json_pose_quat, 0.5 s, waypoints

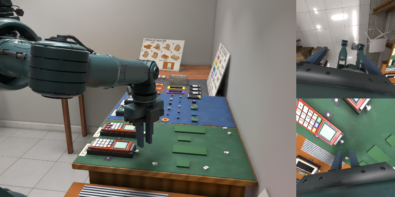R 227 -508 55, 0 0 -100, 94 -34 0, 22. L 313 162 269, 0 0 -100, 0 -100 0, 110. Base. Camera -349 -828 428, 83 44 -34, 47 -88 0
{"right": {"position": [0.227, -0.508, 0.055], "rotation": [0.001, -0.817, -0.576, -0.001], "gripper": 0.022}, "left": {"position": [0.313, 0.162, 0.269], "rotation": [0.001, 1.000, 0.001, 0.000], "gripper": 0.110}, "base": [0.000, 0.000, 0.000]}

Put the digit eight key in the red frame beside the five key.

{"right": {"position": [0.204, -0.551, 0.033], "rotation": [-0.001, -0.943, -0.332, -0.003]}}
